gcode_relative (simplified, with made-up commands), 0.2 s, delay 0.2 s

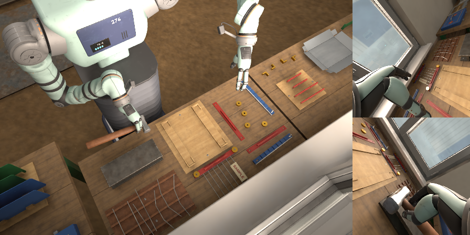R 317 -56 139, 20 -12 -97, 97 14 19, 13, tips 11 26 104, 14 51 105, 3 51 105. L 409 318 316, 3 -11 -99, -91 40 -8, 81, tips 13 10 103, 18 -89 104, 3 -90 105. Base. Camera 713 -111 1001, -37 22 -90, 52 85 0

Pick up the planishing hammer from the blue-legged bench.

T1 G91 G1 X5.6 Y4.3 Z1.7 A-0.1 B0.2 C8.4 S0.0
T1 M100 (index) 0.3 -1.3 0.2
T1 M100 (middle) 0.6 0.2 1.2
T2 G91 G1 X14.7 Y-39.4 Z-13.2 A-2.1 B-1.0 C-7.4 S80.6
